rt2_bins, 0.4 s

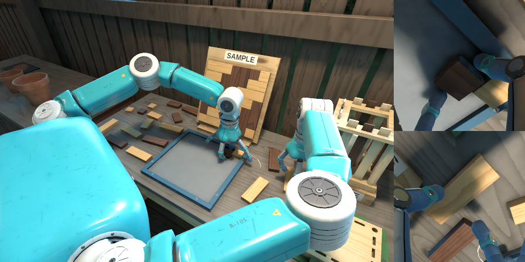R 596 -232 60, 0 0 -100, -50 86 0, 43, tips 0 -28 123, 96 0 108, 0 28 123, -96 0 108. L 519 -12 25, 0 0 -100, 95 32 0, 43, tips 0 28 124, 89 0 114, 0 -28 124, -89 0 114. Base. Camera 84 -448 588, 45 65 -60, 81 -59 -4

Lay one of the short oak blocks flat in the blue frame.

0 128 128 128 128 128 128 169 128 128 128 128 128 128 128 128 128 128 128 128 128 128 129 129 125 128 167 128 128 127 129 128 127 128 128 127 125 128 126 128 128 128
